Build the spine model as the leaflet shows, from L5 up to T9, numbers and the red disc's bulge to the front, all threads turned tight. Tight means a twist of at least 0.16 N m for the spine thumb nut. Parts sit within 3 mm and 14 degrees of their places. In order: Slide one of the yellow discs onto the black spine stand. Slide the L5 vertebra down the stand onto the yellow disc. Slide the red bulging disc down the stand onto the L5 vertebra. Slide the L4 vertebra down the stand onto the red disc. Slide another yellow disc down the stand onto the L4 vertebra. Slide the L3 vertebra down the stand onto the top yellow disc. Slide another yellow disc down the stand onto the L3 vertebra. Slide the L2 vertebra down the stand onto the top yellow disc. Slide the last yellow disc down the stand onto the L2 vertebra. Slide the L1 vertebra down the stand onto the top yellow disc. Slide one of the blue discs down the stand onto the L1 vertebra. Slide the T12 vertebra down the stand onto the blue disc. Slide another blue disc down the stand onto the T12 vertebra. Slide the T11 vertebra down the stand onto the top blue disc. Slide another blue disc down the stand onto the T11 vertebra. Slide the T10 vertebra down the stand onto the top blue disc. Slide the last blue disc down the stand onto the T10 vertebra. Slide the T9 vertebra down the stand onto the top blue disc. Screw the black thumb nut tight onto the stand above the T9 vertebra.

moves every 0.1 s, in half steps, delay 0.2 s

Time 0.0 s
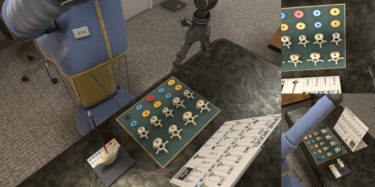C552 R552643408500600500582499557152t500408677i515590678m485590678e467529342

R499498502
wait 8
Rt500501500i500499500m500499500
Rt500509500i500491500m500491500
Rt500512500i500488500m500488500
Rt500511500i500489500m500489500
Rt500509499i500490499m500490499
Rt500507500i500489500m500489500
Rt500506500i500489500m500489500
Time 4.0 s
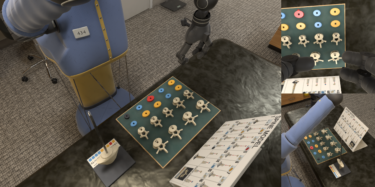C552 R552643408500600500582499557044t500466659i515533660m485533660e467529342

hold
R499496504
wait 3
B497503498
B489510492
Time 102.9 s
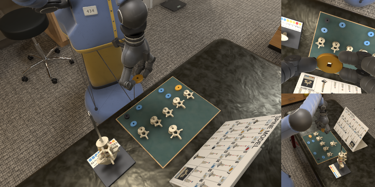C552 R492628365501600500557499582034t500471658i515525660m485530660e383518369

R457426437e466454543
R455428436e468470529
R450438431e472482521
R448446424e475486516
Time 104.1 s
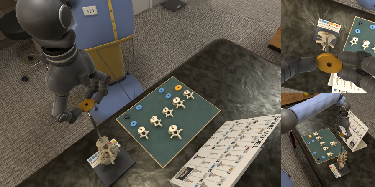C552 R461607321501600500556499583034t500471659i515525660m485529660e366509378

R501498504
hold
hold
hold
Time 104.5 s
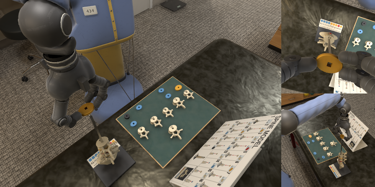C552 R461608321500600500557500582034t500471659i515525660m485529660e365509378

R503498503
hold
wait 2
R503504503500498500500
R505514503
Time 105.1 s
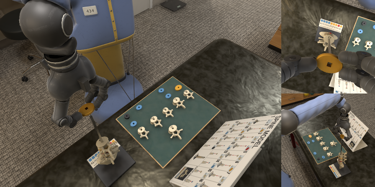C552 R461608321500600500557500582034t500471659i515525660m485529660e366509378

R503520503
R501520502
R501524504
R501528504499500498500
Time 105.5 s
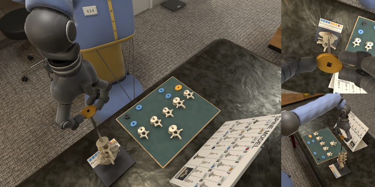C552 R462612321500600500556500583034t500471659i515525660m485529660e366511376

R501532502496500491500
R499534504494500482500e434538483
R499532504491500473500
R501530502486500465500
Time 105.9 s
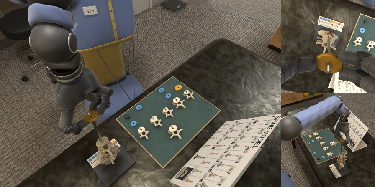C552 R461620321507600498556498583034t500470659i515525660m485529660e358517373

R501532502486500461500
R501534502487500461500
R503544503490500466500
R505556503493500473500e426576491
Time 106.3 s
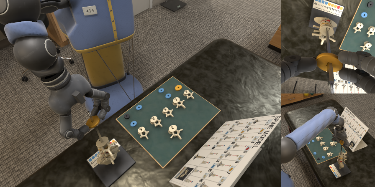C552 R462627321532594488555492583034t500470658i515525659m485529660e333532371

R505578505496500484500e459562485
R503592505t500503500i500499500m500498499e485556477
R503598503e497552474
R501590502
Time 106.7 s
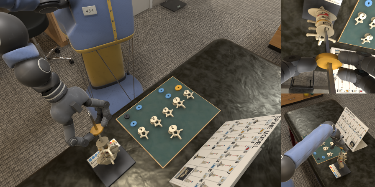C552 R463643321543589485554488584034t500470658i515525659m485527659e325544367

R499564502498500499500e496554476
R499538502e491554481
R499516502e490536489
hold
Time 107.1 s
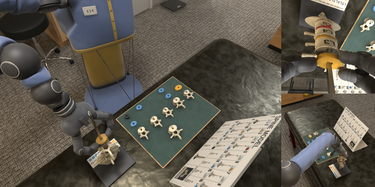C552 R463658320543589484554489584034t500470659i515526660m485528659e324554363

hold
Rt500503499i500497499
Ri500498499
Rt500501500i500499500m500499500
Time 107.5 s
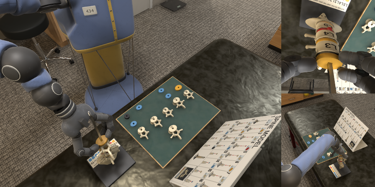C552 R462659320543589484554489584034t500471659i515526660m485528659e324556362

Rt500499500i500501500m500501500
Rt500498500i500503500m500503500
Rt500497500i500504500m500504500
Rt500496500i500505500m500505500
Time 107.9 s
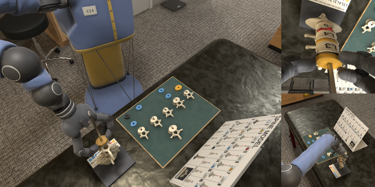C552 R462659320543589484554489584036t500469659i515527660m485528659e324556362

Rt500492506i500514510m500512512
Rt500489512i500515515m500513515
Rt500489514
Rm500504506
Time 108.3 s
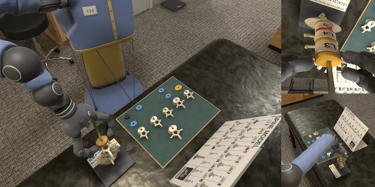C552 R463659320543589484554489584057t500461664i515539668m485540669e324556362

Rt500496505i500501502
R501500502t500494503
Rt500495499
Rt500497497
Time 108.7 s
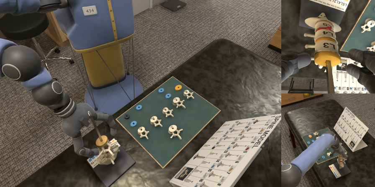C552 R463658321543589484554489584064t500458674i515545675m485544675e324555362

Rt500498497
Rt500499500
R496494507t500499502
R475488531
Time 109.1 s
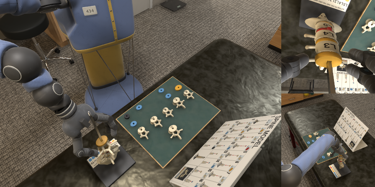C552 R463659320543589484554489584068t500454671i515545675m485544675e324556362

R455484554
R453486576501500502500e447504529
R471492587502500507500e474490520
R517508585505502512500e534474490
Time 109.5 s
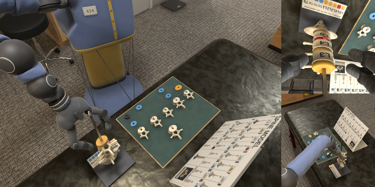C552 R455657330543589484554489584069t500454673i515545675m485544675e315556367

R560522578508502517500e599460462
R584532574509502519500e633456453
R587534569509502519500e644464456
R588536559508502517500e649476461
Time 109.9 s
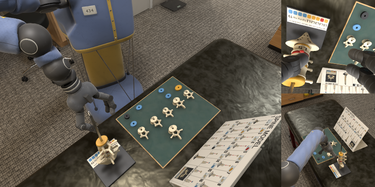C552 R464661347533594488556491582069t500454673i515545675m485544675e333548361

R591536545506502516500e650490463
R598540530507500514500e649502469
R603544519507500512500e645510475
R601546510505502512500e640522479
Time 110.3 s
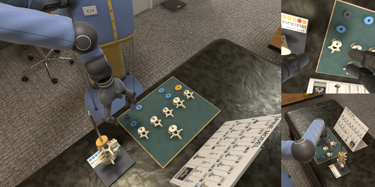C552 R484671357521598493558493581069t500454673i515545675m485544675e366544354

R602546506503502511500e636526487
R602544504504502509500e634530494
R602544504504502509500e631534500
R600544504504502509500e631538506
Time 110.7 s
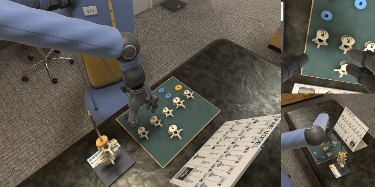C552 R506681358512599497560495580069t500454673i515545675m485544675e398548351

R598544505504502509500e627542513
R588538505504500509500e612540515
R569530504502500507500e587536515
R537514502
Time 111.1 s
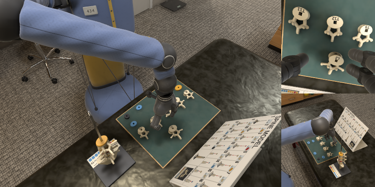C552 R527691359503600501561497579069t500454673i515545675m485544675e425556354

R510504503
R499496502
hold
R501502502
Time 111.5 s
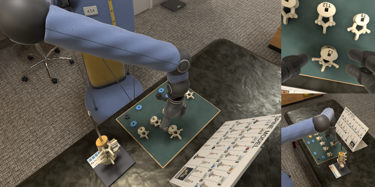C552 R531693359502600502561497579069t500454673i515545675m485544675e431558355

R506524502499502502500
R510548501499504502500
R508558500
R502552501e512538493
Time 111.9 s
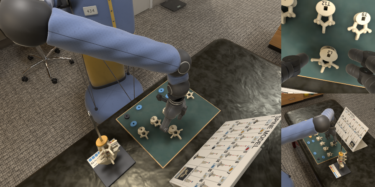C552 R533699359502600501563498578069t500454673i515545675m485544675e434563355

R499540502e508530494
R501528504e507524496
R501514504e505516497
Re501508498
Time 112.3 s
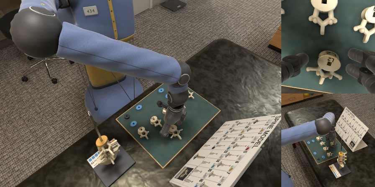C552 R533709359502600502563498578069t500454673i515545675m485544675e436569354

hold
hold
R502498501t500514503i500490503m500490503
hold
Rt500515503m500490503
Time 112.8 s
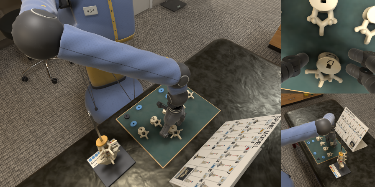C552 R533709359502600501563498578068t500454674i515545675m485544675e436569353

Rt500509501m500487501
Rm500489500
hold
Rt500504499m500488498
